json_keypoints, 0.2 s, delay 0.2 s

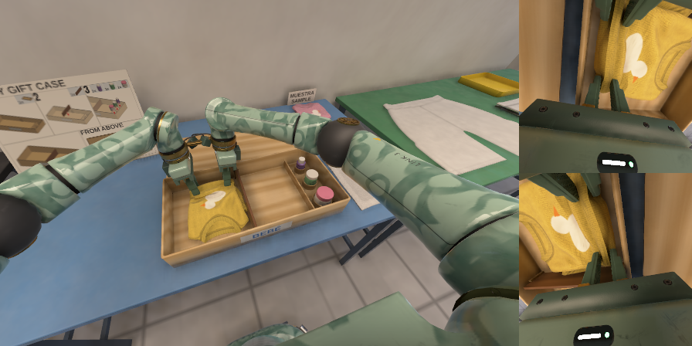R 567 -40 42, -16 11 -98, 99 1 -16, 18. L 560 58 44, -15 -11 -98, -99 0 15, 18. Base. Head -18 48. Camera 174 -24 494, 64 -21 -74, -31 -95 0
{"right": {"points": [586.4, -52.7, 159.7, 547.7, -40.0, 45.2, 585.5, -39.7, 38.9]}, "left": {"points": [578.1, 71.3, 161.8, 540.6, 58.0, 46.9, 578.7, 58.0, 41.0]}, "base": [0.0, 0.0, 0.000], "head": [-0.313, 0.837]}

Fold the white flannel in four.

{"right": {"points": [584.7, -52.7, 164.8, 546.1, -40.2, 50.3, 583.9, -39.9, 44.0]}, "left": {"points": [576.5, 71.6, 166.9, 539.2, 58.3, 52.0, 577.2, 58.3, 46.1]}, "base": [-0.1, -0.2, 0.000]}
